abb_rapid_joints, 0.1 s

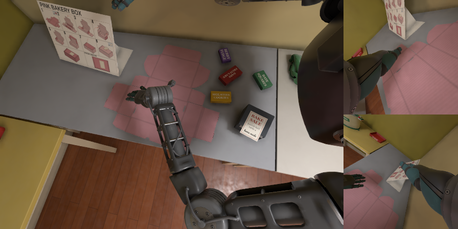R joints 62 25 -32 106 36 -111 39, 577 -160 1174, 0 0 -100, 100 0 0, 30, tips 56 104 74, 27 143 97, 4 153 102, -18 145 97. L joints 59 29 -76 93 38 -65 48, 583 42 879, -3 3 -100, -95 32 4, 28, tips 55 -104 75, 26 -140 101, 5 -153 102, -18 -145 97. Torso joints 607. Base. Camera 373 281 1545, 14 -29 -95, -98 -19 -9
T_ROB_R: MoveAbsJ [61.5,25.1,-32.3,105.8,36.0,-111.4,38.6], vmax, fine, tool0;
T_ROB_R: g_MoveTo 29.6;
T_ROB_R: Set_thumb [56.0,103.7,74.4];
T_ROB_R: Set_index [26.7,143.4,97.0];
T_ROB_R: Set_middle [4.1,153.4,102.3];
T_ROB_R: Set_ring [-17.5,145.0,97.3];
T_ROB_L: MoveAbsJ [59.0,28.7,-75.7,92.9,37.6,-65.5,47.7], vmax, fine, tool0;
T_ROB_L: g_MoveTo 27.9;
T_ROB_L: Set_thumb [55.1,-103.9,74.5];
T_ROB_L: Set_index [26.3,-140.3,100.9];
T_ROB_L: Set_middle [4.6,-153.4,101.7];
T_ROB_L: Set_ring [-17.8,-145.0,97.2];
Set_torso [607.5];
Set_base [0.0,0.0,0.0];

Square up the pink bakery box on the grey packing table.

T_ROB_R: g_MoveTo 29.3;
T_ROB_R: Set_thumb [56.4,103.9,74.7];
T_ROB_R: Set_index [26.9,143.9,96.3];
T_ROB_R: Set_middle [4.4,153.0,102.5];
T_ROB_R: Set_ring [-17.4,144.5,97.6];
T_ROB_L: MoveAbsJ [58.6,27.8,-75.9,91.5,37.0,-64.3,47.3], vmax, fine, tool0;
T_ROB_L: g_MoveTo 28.5;
T_ROB_L: Set_thumb [55.4,-103.7,74.8];
T_ROB_L: Set_index [26.4,-142.7,97.7];
T_ROB_L: Set_middle [4.8,-153.3,101.9];
T_ROB_L: Set_ring [-18.0,-144.8,97.1];
